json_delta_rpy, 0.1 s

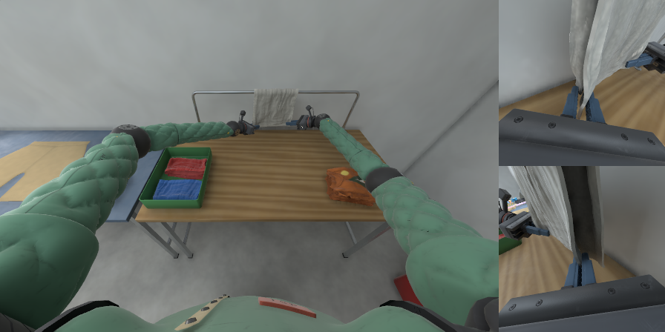R 1092 -253 136, 45 83 -34, 88 -48 0, 3. L 1077 -47 124, 66 -67 -34, -71 -71 1, 15. Base. Head 0 46. Camera 149 -2 730, 69 0 -73, 0 -100 0

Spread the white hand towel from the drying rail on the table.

{"left": {"position": {"x": -0.2, "y": 3.1, "z": -0.2}, "rotation": {"roll": 0.0, "pitch": 0.1, "yaw": -0.3}, "grip": 0.20}}
